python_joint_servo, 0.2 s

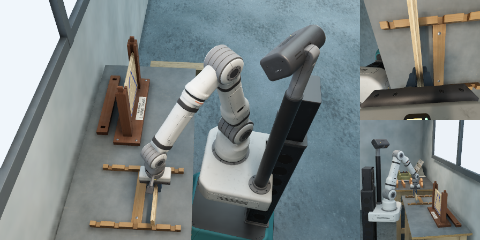R joints -49 12 128 0 40 129, 318 292 80, 0 0 -100, 99 16 0, 13. Torso joints 368. Base. Camera 109 902 1242, 13 -63 -76, -98 -21 1
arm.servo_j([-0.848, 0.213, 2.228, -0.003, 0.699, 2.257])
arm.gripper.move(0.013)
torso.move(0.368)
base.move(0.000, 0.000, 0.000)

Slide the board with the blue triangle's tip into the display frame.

arm.servo_j([-0.835, 0.110, 2.162, -0.003, 0.870, 2.244])
arm.gripper.move(0.001)
